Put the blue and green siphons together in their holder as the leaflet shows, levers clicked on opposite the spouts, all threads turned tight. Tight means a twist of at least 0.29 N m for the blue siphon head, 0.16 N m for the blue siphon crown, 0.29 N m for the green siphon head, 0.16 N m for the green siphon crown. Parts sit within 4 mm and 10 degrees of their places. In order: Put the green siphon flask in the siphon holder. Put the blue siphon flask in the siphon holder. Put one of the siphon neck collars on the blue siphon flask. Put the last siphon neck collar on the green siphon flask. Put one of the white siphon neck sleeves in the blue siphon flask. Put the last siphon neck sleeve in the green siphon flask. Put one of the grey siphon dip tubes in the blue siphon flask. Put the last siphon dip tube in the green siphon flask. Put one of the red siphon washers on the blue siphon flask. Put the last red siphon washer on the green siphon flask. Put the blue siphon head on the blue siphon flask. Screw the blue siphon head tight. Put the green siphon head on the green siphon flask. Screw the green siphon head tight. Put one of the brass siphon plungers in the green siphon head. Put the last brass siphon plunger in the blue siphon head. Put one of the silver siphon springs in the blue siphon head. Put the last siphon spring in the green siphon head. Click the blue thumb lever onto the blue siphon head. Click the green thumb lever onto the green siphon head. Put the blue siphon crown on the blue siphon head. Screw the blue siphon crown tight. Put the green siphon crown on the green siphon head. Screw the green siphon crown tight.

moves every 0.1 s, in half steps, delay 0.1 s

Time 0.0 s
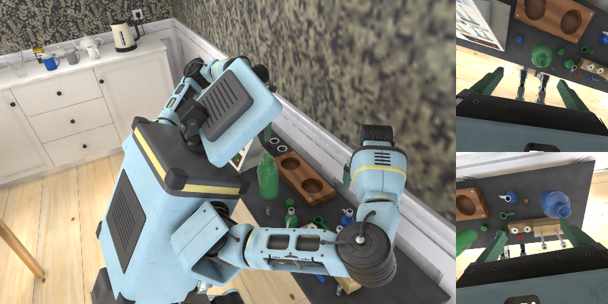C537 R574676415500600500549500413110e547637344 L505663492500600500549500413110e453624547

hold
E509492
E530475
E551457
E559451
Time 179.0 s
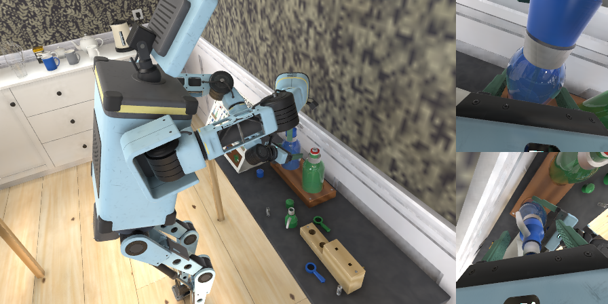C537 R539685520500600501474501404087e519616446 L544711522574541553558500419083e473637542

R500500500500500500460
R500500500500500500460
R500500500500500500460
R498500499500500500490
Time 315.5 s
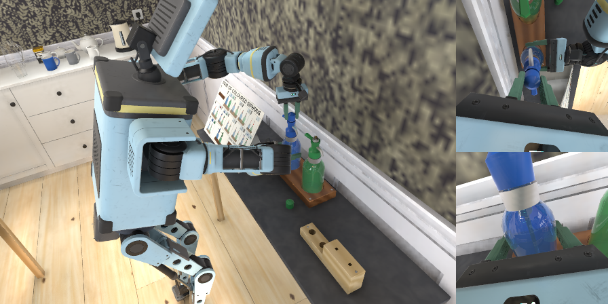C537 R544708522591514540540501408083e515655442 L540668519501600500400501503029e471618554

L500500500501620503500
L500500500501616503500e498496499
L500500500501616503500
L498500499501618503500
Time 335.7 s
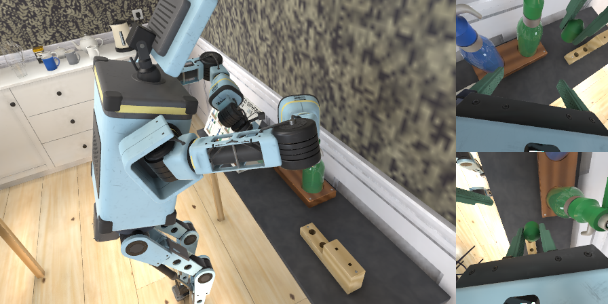C537 R534677469500600500583500555029e522605394 L519687487566572480471500404110e464630571

R542414529498424499500e499470532 L595532498483492440500e484610478
R556428538498426499500e502476549 L570548500488492449500e479604473
R569438546500426500500e506488562 L543558501491494461500e475596472
R568464543500440500500e508502562 L520554500493498475500e477572479
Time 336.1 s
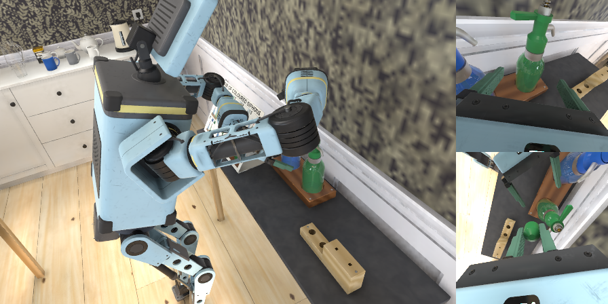C537 R544658475500600500541500591029e522599401 L539694486590537479478500403110e461651566

R556492536501464498500e506508551 L507532503497500488500
R534512522501484498500 L502514501500500496500
R514526508 L499510502
R504520502 L500504500
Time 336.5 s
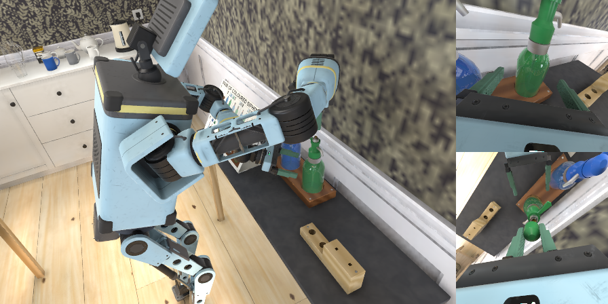C537 R555655483500600500511500599029e523600412 L542702486594526479479499402110e458661563

R499514497
hold
hold
hold
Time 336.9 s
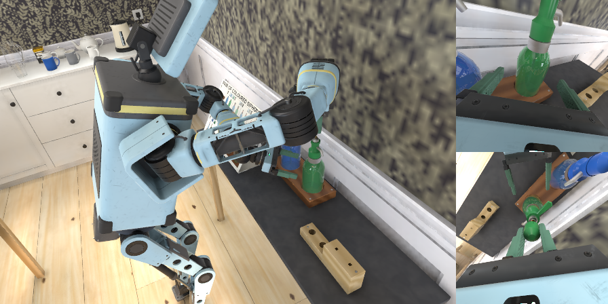C537 R555658483500600500511500599029e524602412 L542702486594526479479500402110e458661563

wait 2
R499512502 L515504496
R498526504 L531506490
R499538506 L548510486
R500540504 L557514486e518500455
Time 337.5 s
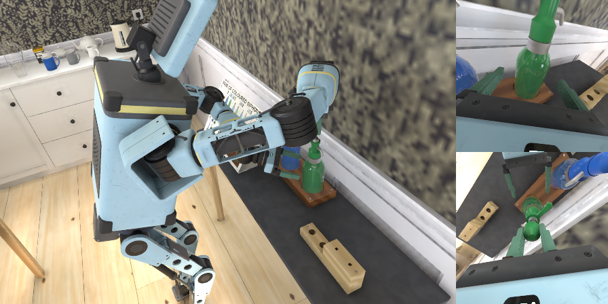C537 R555661483500600500511500599029e524603412 L545703485594526479479500402110e459662560

R499532502 L559516485e517498451
R497520501 L556514487e515500450
R498510499 L542512490e511502461
L529508493
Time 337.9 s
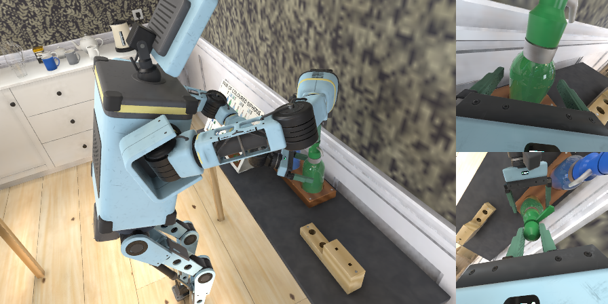C537 R555667484500600500511500599029e525606413 L557706482594526479479500402110e462662550

L517506496
hold
hold
L499498502501500498460
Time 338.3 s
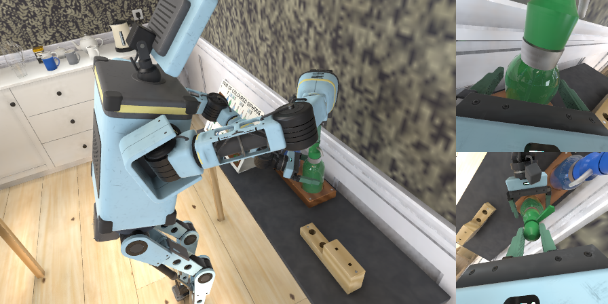C537 R555667484500600500511499599029e525606413 L561707481594526479479500402110e463662546

L499498502501500498460
L500500500500500500460
L500500500500500500460
L499500497500500500490
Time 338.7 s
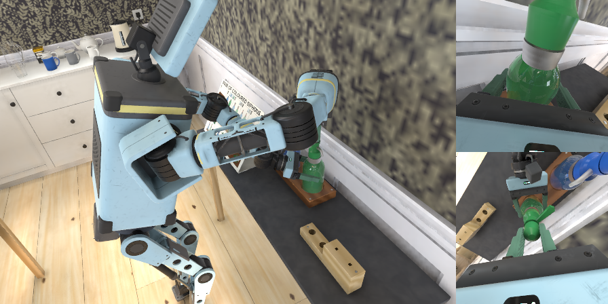C537 R555667484500600500511500599029e525606413 L561707482595526480479500402084e463663547

L499500497500500500490
L499500497500500500490
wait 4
R500504500500526500500
R499504502500556500500e498492504
R499504502500586500500
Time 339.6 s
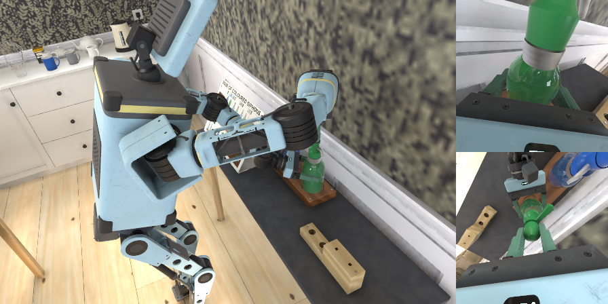C537 R555667484500600500524500597029e525606413 L561707482595526480479500402084e463663547

R499504502500604500500
R499504502500614500500e498488505
R499504502500616500500
R499504502500618500500e497486507
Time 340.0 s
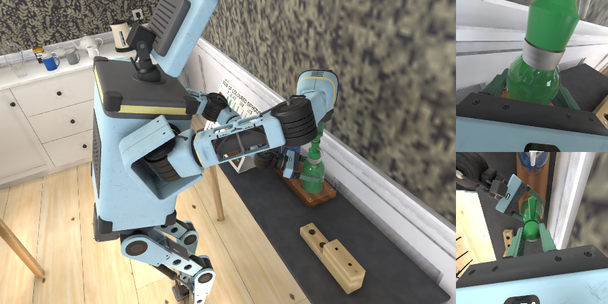C537 R555667484500600500585500553029e524604413 L561707482595526480479500402084e463663547

R499504502500618500500
R501504503500616500500e497488507
R501504503500616500500
R501504503500618500500e495482511
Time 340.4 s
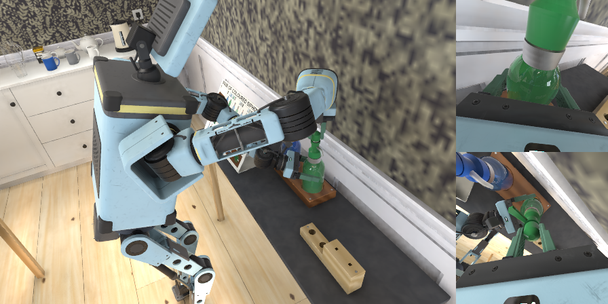C537 R555667484500600500596500471029e524601414 L561707482595526480479500402084e463663547

R501504503500618500500
R501504503500618500500
R501504503500618500500e495486507
R502504501502618501500
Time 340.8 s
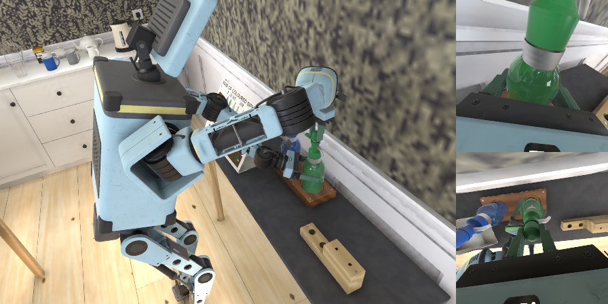C537 R555667484500600499539499408029e523598416 L561707482595526480479500402084e463663547

R502504501500618500500e495482507
R501504503500616500500
R501504503500618500500e491480511
R502504501501618498500
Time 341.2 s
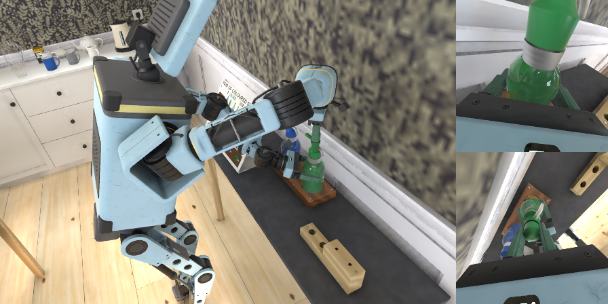C537 R555667484499600500455499411029e521594417 L561707482595526480479500402084e463662546

R500504500501616498500e491478511
R502504501500616500500
R502504501500614500500
R500504500500598500500
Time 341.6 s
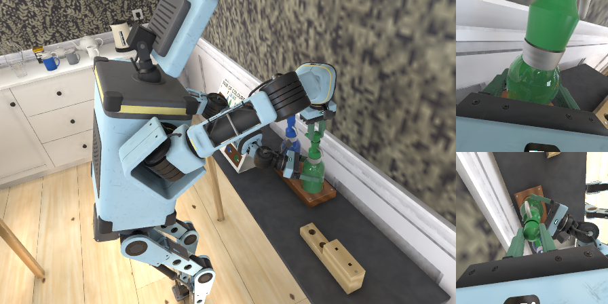C537 R555668484499600500403499476029e519590420 L561707482595526480479500402084e463663547

R500504500500572500500
R500504500500540500500
R500504500500514500500
hold
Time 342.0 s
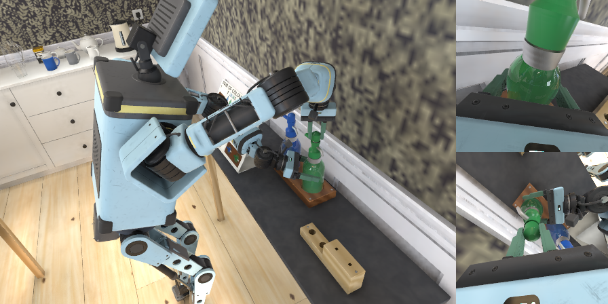C537 R555668484500600500402500519029e518588421 L561707482595526480479500402084e463663547

hold
R500504500500500500514
hold
hold
hold
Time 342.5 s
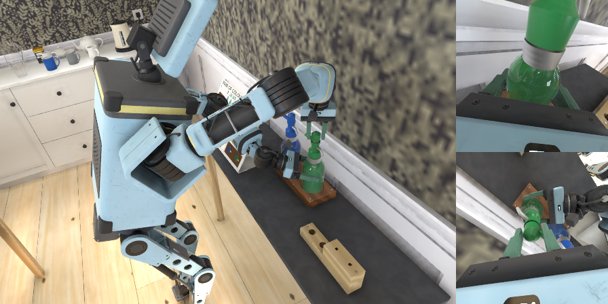C537 R555668484500600500402500519044e518588421 L561707482595526480479500402084e463663547

R500498500500486500500
R500498500500462500500
R500498500500432500500e512528477
R500498500500406500500
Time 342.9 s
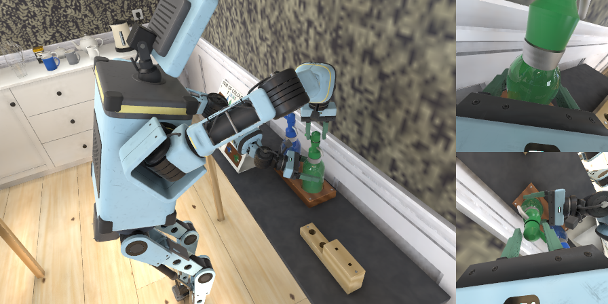C537 R555668484500600500400500506043e519589420 L561707482595526480479500402084e463663547

R501498498500392500500
R500498500500386500500
R500500500500386500500e506516492
R500500500500384500500
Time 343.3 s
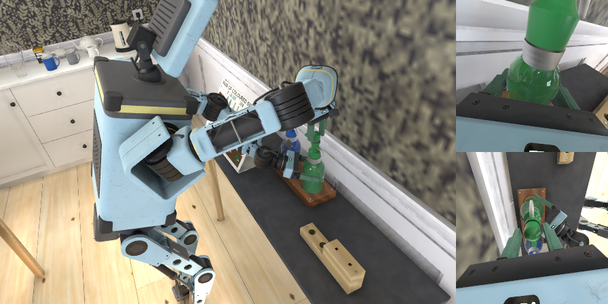C537 R555667484500600500423500436043e522596416 L561707482595526480479500402084e463663547

R500498500500384500500
R501500498500386500500e503512493
R499500497500386500500
R498500499500384500500
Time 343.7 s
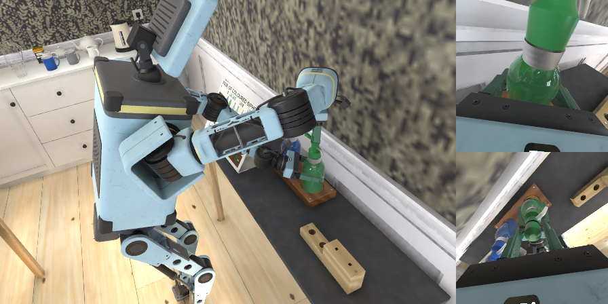C537 R555667484500600500498500400043e523599415 L561707482595526480479500402084e463663547

R500500500500384500500e504516495
R500500500500384500500
R500500500500386500500e503510499
R500502500500386500500
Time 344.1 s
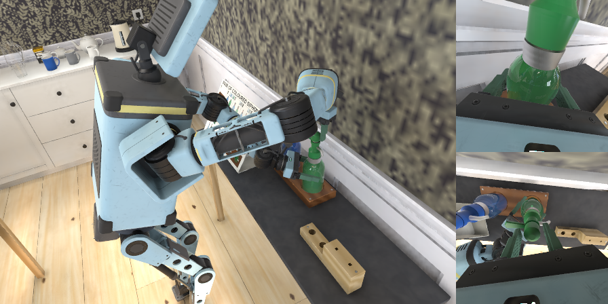C537 R555667484500600500575500433043e524602414 L561707482595526480479500402084e463663547

R500500500500386500500
R501502498498386499500e503512499
R500500500500386500500
R499500502500384500500e501506498
